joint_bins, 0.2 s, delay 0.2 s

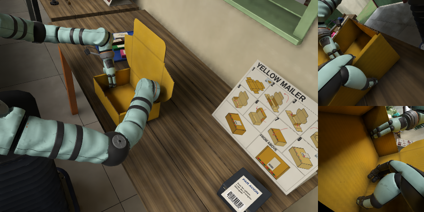R joints 64 33 -56 74 93 -57 -39, 588 -40 31, 34 0 -94, 1 100 0, 45, tips 13 10 104, 18 68 105, 4 69 105. L joints 47 41 -35 86 110 -88 -30, 500 139 25, 0 1 -100, -1 100 1, 6, tips 13 -40 103, 17 -58 104, 4 -58 105. Torso joints 219. Base. Camera 196 -691 776, 42 57 -70, 87 -49 12

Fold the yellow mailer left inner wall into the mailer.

127 130 128 132 127 128 130 143 128 128 128 128 128 128 128 128 128 127 129 128 131 127 128 130 0 128 128 128 128 128 128 128 128 128 128 153 150 128
